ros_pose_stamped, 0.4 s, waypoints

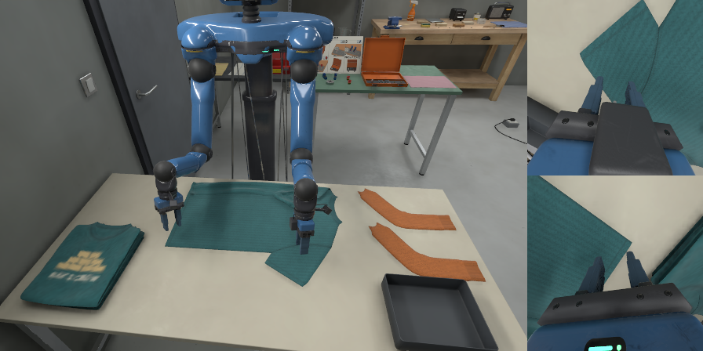R 582 -259 74, 25 0 -97, 70 -69 19, 41. L 638 240 74, 26 0 -97, -93 -26 -25, 43. Base. Camera 1298 203 907, -78 -11 -62, -12 99 -3
right_pose: {position: {x: 0.5824, y: -0.2594, z: 0.0742}, orientation: {x: 0.911, y: 0.391, z: 0.118, w: 0.052}}
right_gripper: {position: 0.0410}
left_pose: {position: {x: 0.6378, y: 0.2396, z: 0.0737}, orientation: {x: -0.789, y: 0.601, z: -0.103, w: 0.078}}
left_gripper: {position: 0.0426}
base: {forward: 0.0000, left: 0.0000, turn_left: 0.000}

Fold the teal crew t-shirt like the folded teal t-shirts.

right_pose: {position: {x: 0.5824, y: -0.2594, z: 0.0662}, orientation: {x: 0.911, y: 0.391, z: 0.118, w: 0.052}}
left_pose: {position: {x: 0.6378, y: 0.2396, z: 0.0657}, orientation: {x: -0.789, y: 0.601, z: -0.103, w: 0.078}}
base: {forward: 0.0002, left: 0.0000, turn_left: 0.000}
